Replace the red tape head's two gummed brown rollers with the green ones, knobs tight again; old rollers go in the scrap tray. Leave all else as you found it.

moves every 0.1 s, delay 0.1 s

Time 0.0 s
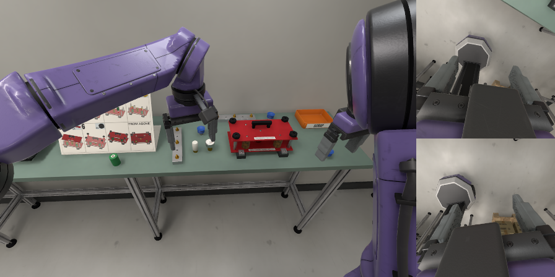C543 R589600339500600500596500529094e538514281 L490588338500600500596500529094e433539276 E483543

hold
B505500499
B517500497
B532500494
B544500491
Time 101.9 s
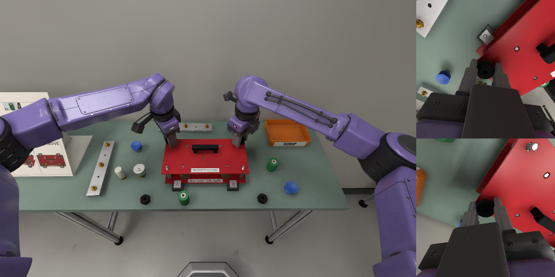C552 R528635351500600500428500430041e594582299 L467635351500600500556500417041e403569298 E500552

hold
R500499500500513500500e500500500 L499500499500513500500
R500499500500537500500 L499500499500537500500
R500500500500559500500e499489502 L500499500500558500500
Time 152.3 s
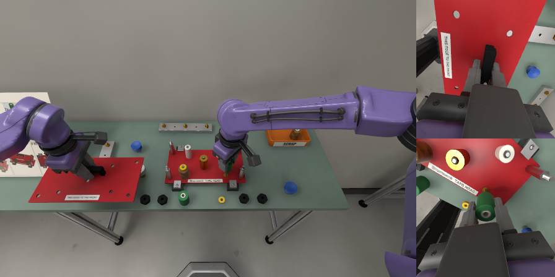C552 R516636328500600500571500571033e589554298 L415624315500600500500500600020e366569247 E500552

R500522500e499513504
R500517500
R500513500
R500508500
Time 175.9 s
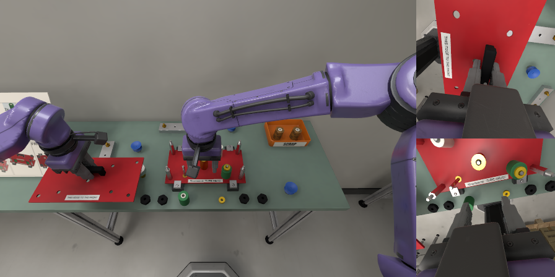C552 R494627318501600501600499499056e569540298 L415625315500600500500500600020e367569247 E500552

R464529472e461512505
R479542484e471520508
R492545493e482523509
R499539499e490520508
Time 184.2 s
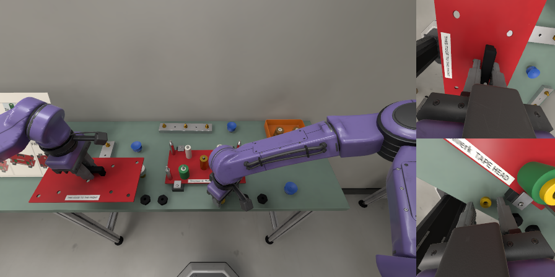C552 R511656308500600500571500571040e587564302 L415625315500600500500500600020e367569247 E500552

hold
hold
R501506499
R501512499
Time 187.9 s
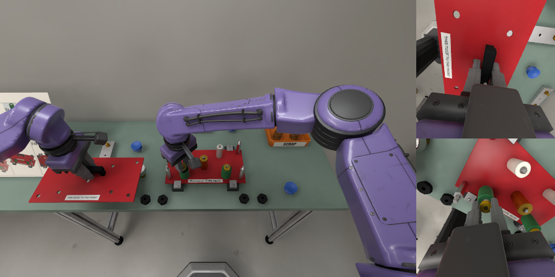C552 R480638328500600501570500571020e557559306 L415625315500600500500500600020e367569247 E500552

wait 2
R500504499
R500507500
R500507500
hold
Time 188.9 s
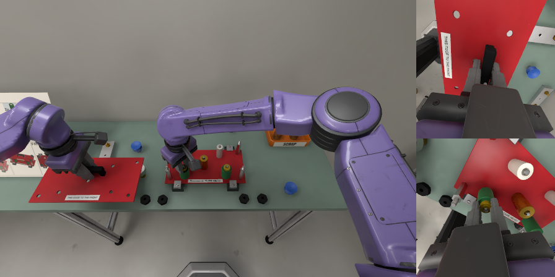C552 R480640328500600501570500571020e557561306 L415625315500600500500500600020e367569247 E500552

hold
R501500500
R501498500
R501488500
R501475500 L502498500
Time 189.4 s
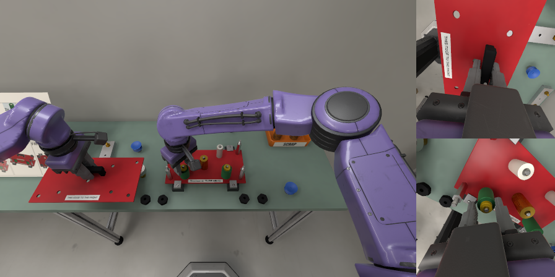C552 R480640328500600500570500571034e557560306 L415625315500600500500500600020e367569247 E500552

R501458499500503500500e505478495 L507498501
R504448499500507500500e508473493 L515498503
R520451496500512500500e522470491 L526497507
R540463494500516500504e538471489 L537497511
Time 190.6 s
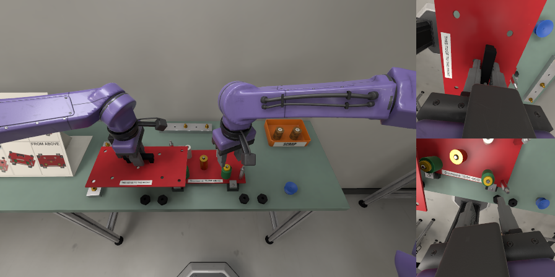C552 R518619321500600501592500538042e595544291 L451624327499600500499500600020e386550279 E500552

R571501488500516500500e555512455 L565497519
R571502488500516499500e552517452 L564497519
R567506487499517499500e547522452 L564497519
R561511488499517499500 L563497519
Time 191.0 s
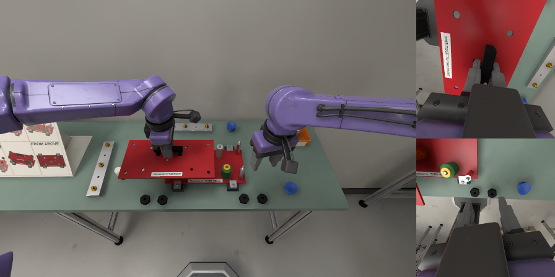C552 R545619317499600501598501518046e618549272 L475624334499600500500500600020e407548295 E500552

R544519491499514499500 L559499518
R525523495499511499500 L552502516
R511519498 L536507511
R503510499500503499500 L520511507
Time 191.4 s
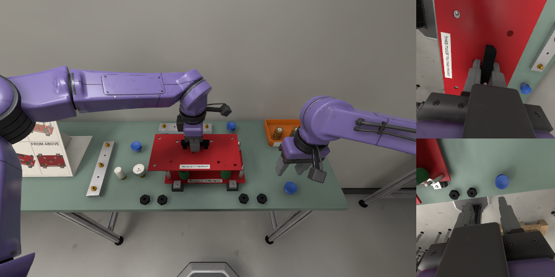C552 R558624315499600500600501504046e624555265 L492625339499600500500500600020e420549301 E500552

L507509503
hold
hold
hold
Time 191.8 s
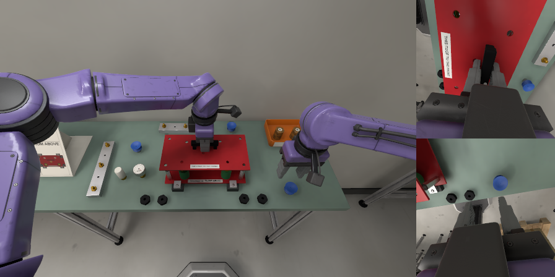C552 R559626315500600500600500501046e625555265 L497628341500600500500500600020e426552303 E500552

hold
hold
hold
hold
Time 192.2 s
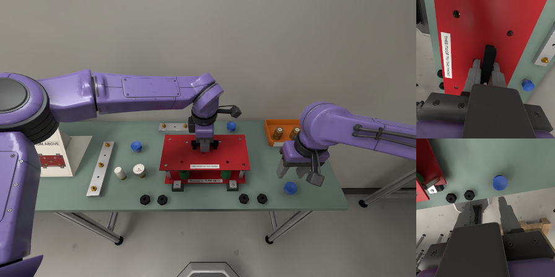C552 R559627315500600500600500501046e625555265 L497628341500600500500500600020e426552303 E500552

R499500499 L499498499
hold
R499500500
hold
hold
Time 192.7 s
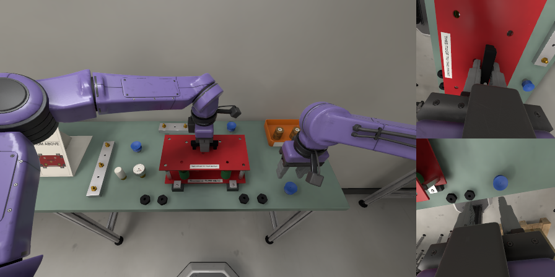C552 R559627315500600500600500501046e624555265 L497628341500600500500500600020e426552303 E500552

hold
L501500500
L501502500
L501504499
L500504499
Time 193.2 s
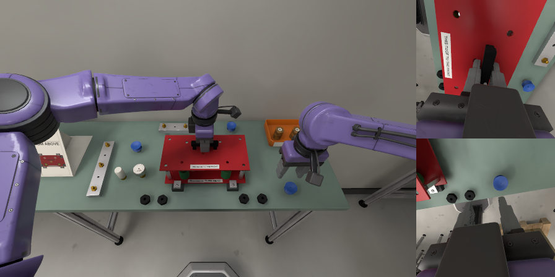C552 R559627315500600500600500501046e624555265 L497629341500600500500500600020e426552303 E500552

L500505499
L500505499
L500506499
L500507499
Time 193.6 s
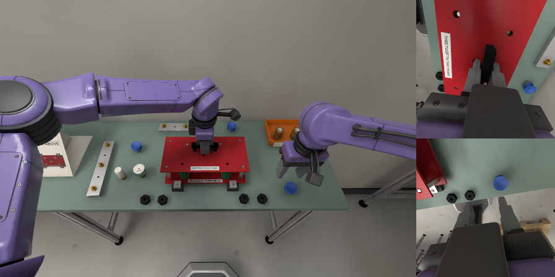C552 R559627315500600500600500501046e624555265 L497631341500600500500500600020e426553303 E500552

L500508499
L500508500
L500505500
hold
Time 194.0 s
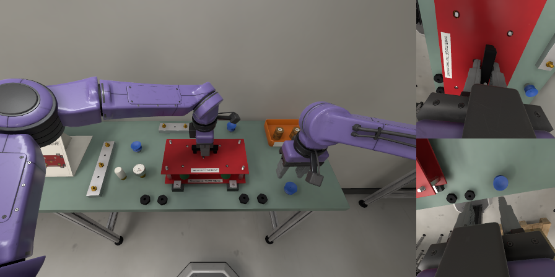C552 R559627315500600500600500501046e624555265 L497635341500600500500500600020e426555304 E500552

hold
hold
L500498500
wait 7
L500498499500500500520
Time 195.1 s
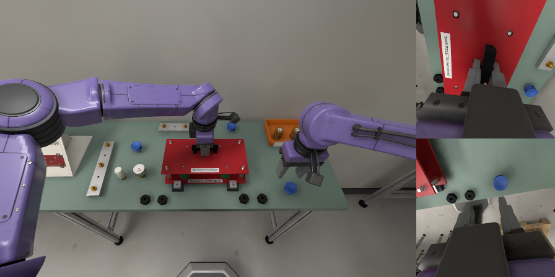C552 R559627315500600500600500501046e624555265 L497635341500600500500500600020e426555304 E500552

L500500499
hold
hold
hold
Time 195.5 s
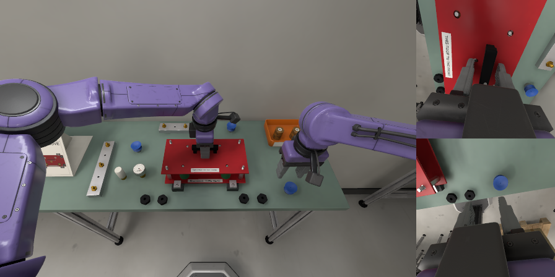C552 R559627315500600500600500501046e624555265 L498634341500600500500500600040e426555304 E500552

R499496500 L500494500
R497489499 L500485499
R490486497 L499471499500505500500
R480487494 L497458497500513500500
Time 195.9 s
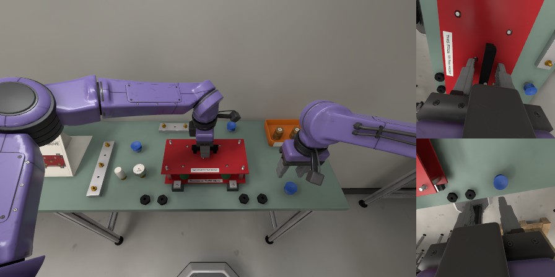C552 R558625315500600500600500501046e624555265 L498632341500600500500500600040e426554304 E500552

R469492491 L487459488500524500500
R461496490 L473472475500533500503
R457498490e475483527 L461487463499539500500
R455499489e473485528 L454495457499542500500
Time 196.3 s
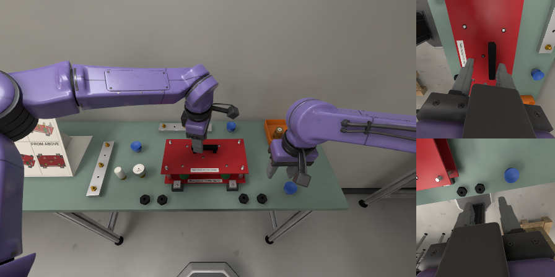C552 R548622312500600500600500501046e619549270 L492620336500600501528499596043e420547300 E500552

R456503489 L452498455499543500500
R459508489 L452500454500543500504
R468519492 L453501453499543501500
R479530495 L453503453499543501500
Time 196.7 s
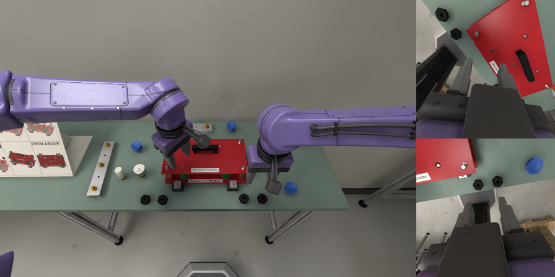C552 R534624309501600500600499501046e610544280 L477619322501600501570499571047e403545292 E500552

R489539497e489516519 L458514459499545501500
R496544499 L468531468499548501500
R500544500 L480548480499544501500
R501543501 L491559490499535501500
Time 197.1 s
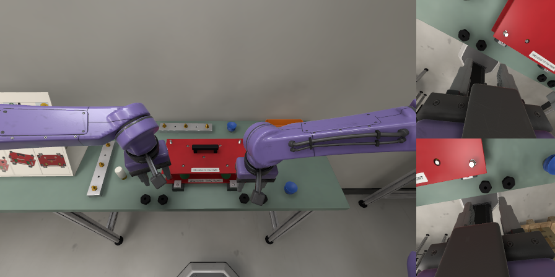C552 R530636308501600500600499501046e604547287 L464625309500600501596499526047e389546281 E500552

R501539500e495520512 L497561496499523501500
R500534500e497518510 L499559498
R500526500e497516508 L500549499
R500519500 L500537499
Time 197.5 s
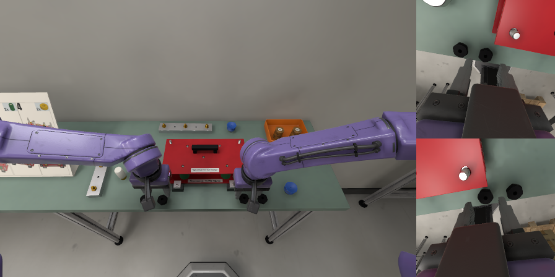C552 R530649308500600500600500501046e602553291 L462645307499600500600501500047e389553285 E500552

R500512499 L500523499
L500512499
hold
hold
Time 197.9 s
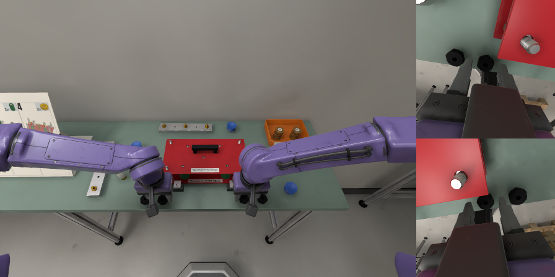C552 R530653308500600500600500501046e601556293 L462653307499600500600501500047e392557288 E500552

R500500500
hold
hold
hold
R501500501 L500500500
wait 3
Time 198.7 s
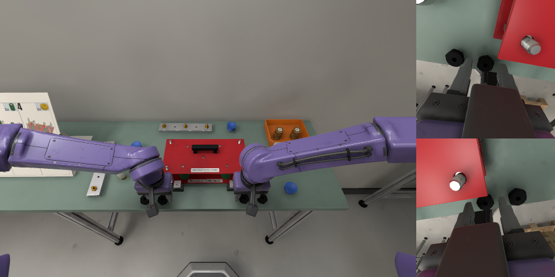C552 R530653308500600500600500501046e601557293 L462653307500600500600500500047e392557288 E500552

R500501500 L500501500
R499507500 L500506500
R499513500 L500512500
R499516500 L500516500
R500514500 L500515500
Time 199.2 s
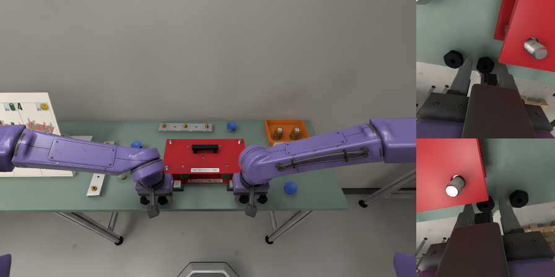C552 R530656308500600500600500501046e601557293 L462656307499600500600501500047e392558289 E500552

R500509500 L500510499
hold
hold
L500500500
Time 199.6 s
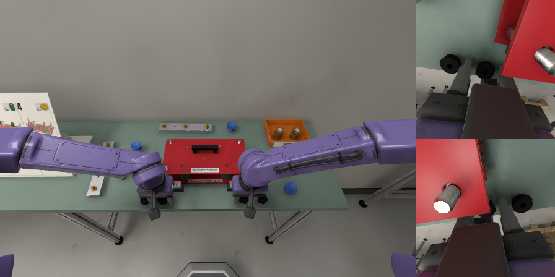C552 R530659308500600500600500501046e599559294 L462659307499600500600501500047e393560290 E500552

hold
hold
R500500500500501500460 L500500500500500499460
R500500500500501500460 L500500500500500499460
R500500500500500500470 L500500500500500500460
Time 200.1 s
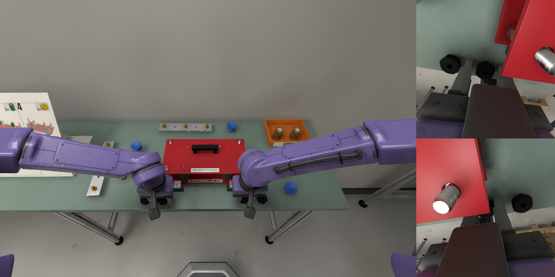C552 R530659308500600500600500500030e599559294 L462659307500600500600500500032e393560290 E500552

L500500500500500500490
R500496500 L500494500500500500490
R500488500e504496496 L500483500500500500490
R500476500e506490493 L500469500
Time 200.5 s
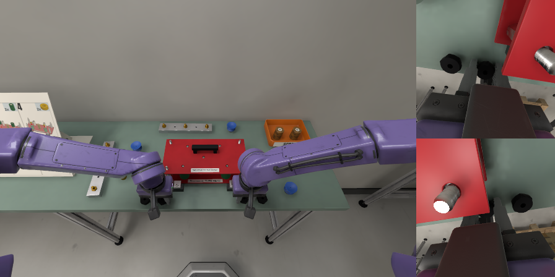C552 R530658308500600500600500501030e599559294 L462658307500600500600500500030e392560290 E500552

R500464499e508483489 L500456499
R500456499e508478487 L501447500500499500500
R500453499e508476485 L501444499500497500500
R500453500499495500500e508478485 L500449500500484500500
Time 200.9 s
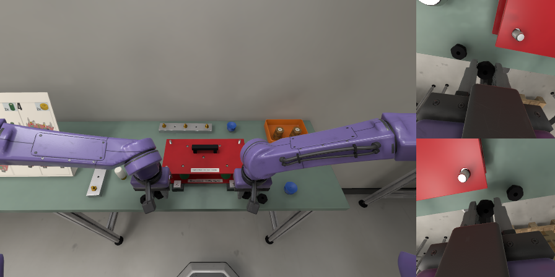C552 R530647308500600501600500501030e602554291 L462643308500600500600500501030e390554286 E500552

R500457500499486500500e508483486 L500459499500463500500
R500461500499472500500e508490489 L500468501499445500500
R500466500500459500500e508497491 L500474502499436500500
R500471503500450500500e509503494 L501478506499433500500
